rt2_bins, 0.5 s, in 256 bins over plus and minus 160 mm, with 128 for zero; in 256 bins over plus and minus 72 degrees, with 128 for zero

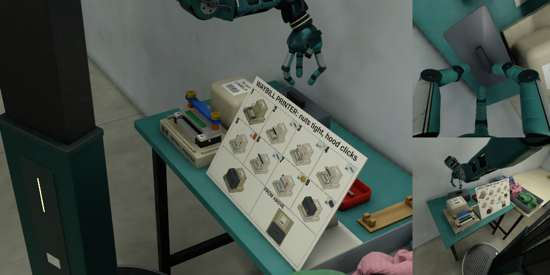R 561 -278 184, 0 0 -100, -10 100 0, 44, tips 0 -30 152, 26 15 153, -26 15 153. Base. Camera -841 -956 994, 68 49 -55, 59 -81 0

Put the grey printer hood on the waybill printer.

0 128 128 109 128 128 128 179 128 128 128 128 128 128 128 128 128 128 128 128
